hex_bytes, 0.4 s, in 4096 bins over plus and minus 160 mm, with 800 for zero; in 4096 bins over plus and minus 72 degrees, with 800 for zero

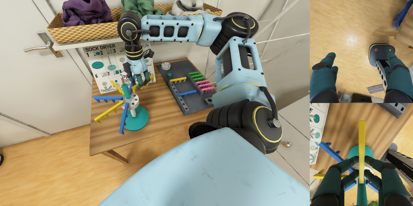R -70 336 353, 1 100 -2, 72 -2 -70, 6, tips 18 -10 130, 19 12 131, -19 11 130, -19 -11 130. L -483 336 -68, 0 100 0, 79 0 62, 112, tips 19 66 131, 19 -66 131, -19 -66 131, -19 66 131. Base. Head -38 54. Camera 573, 0 81 59, 100 0 0

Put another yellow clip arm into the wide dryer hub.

7EB76D8307FF8016E3FFF800800800800800800800800800800800800800800800800800800000800800800800800800800800800800800800800800800800800
